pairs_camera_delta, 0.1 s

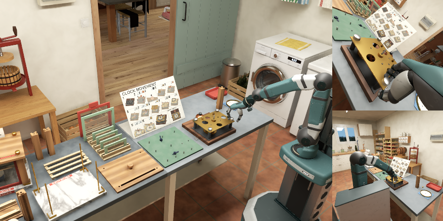R 429 53 1977, -3 85 53, -82 -33 46, 39, tips 15 24 124, 23 77 126, 4 77 127. Base. Camera 1186, 3 -85 -53

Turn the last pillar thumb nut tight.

position x=+10 y=-12 z=+21 rotation rx=-0.4 ry=+2.7 rz=+1.2 grip=-8 thumb thumb_x=-1 thumb_y=+0 thumb_z=+0 index index_x=-2 index_y=-7 index_z=-1 middle middle_x=+0 middle_y=-10 middle_z=-3 | base forward=+0 left=+0 turn_left=-0.1
